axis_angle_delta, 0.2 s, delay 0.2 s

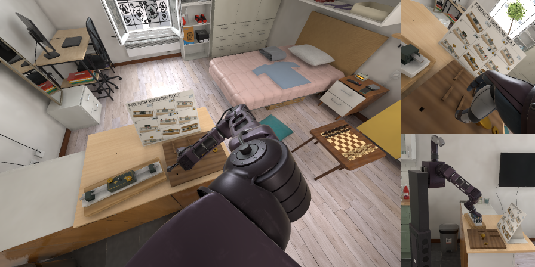R 380 -215 129, 0 1 -100, 88 -48 0, 30, tips 12 10 104, 12 68 106, 5 36 62, -9 34 55, -18 33 50. Base. Head -48 55. Camera 99 -57 810, 38 -42 -82, -74 -67 0

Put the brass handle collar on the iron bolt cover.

position: -5.3 -11.1 -2.1; rotation: 0.02 0.01 -1.00 10.6; thumb: 0.0 0.0 0.0; index: 0.0 0.0 0.0; middle: 0.0 0.0 0.0; ring: 0.0 0.0 0.0; little: 0.0 0.0 0.0
base: 0.0 0.0 0.0
